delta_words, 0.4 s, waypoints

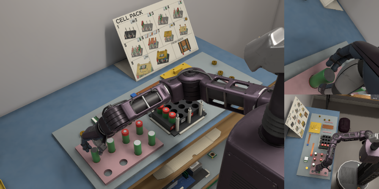R -195 772 632, 0 100 0, -90 0 43, 33, tips 12 17 105, 20 63 106, 6 62 105, -8 34 55, -18 33 50. Base. Camera 1708, -3 65 76, 100 4 0

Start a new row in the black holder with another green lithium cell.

R down 1 away 1 tipaway 0 close 22t500512500i500486500m500488500r500500499l500500500 B500500500
